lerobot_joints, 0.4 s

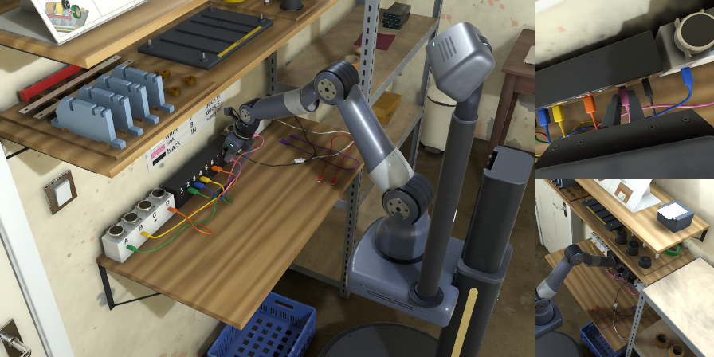R joints 8 46 72 5 36 -10, 679 -73 971, 44 -1 -90, -3 -100 -1, 16. Torso joints 528. Base. Camera -216 1255 2085, 39 -69 -60, -88 -48 -1
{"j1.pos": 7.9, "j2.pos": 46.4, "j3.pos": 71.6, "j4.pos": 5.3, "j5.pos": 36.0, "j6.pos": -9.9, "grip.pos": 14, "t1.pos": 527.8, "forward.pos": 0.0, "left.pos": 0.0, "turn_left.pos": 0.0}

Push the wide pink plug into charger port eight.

{"j1.pos": 7.8, "j2.pos": 47.4, "j3.pos": 70.1, "j4.pos": 5.4, "j5.pos": 35.8, "j6.pos": -9.9, "grip.pos": 0, "t1.pos": 527.7, "forward.pos": -0.1, "left.pos": 0.0, "turn_left.pos": 0.0}
